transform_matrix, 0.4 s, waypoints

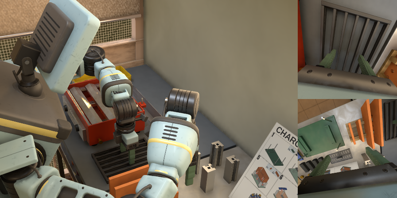R 477 -318 242, 0 0 -100, 0 100 0, 110. L 434 21 30, 1 0 -100, 9 -100 0, 70. Base. Camera 107 -1007 943, 32 79 -53, 93 -37 0
right matrix: -1.000 0.000 0.000 0.477 0.000 1.000 0.000 -0.318 0.000 0.000 -1.000 0.242; gripper: 0.110
left matrix: 0.996 0.094 0.011 0.434 0.094 -0.996 -0.001 0.021 0.011 0.002 -1.000 0.030; gripper: 0.070
base: 0.000 0.000 0.000

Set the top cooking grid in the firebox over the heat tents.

right matrix: -1.000 0.000 0.001 0.477 0.000 1.000 0.000 -0.318 -0.001 0.000 -1.000 0.242
left matrix: 0.996 0.094 0.007 0.434 0.094 -0.995 -0.009 0.021 0.006 0.010 -1.000 0.026; gripper: 0.030
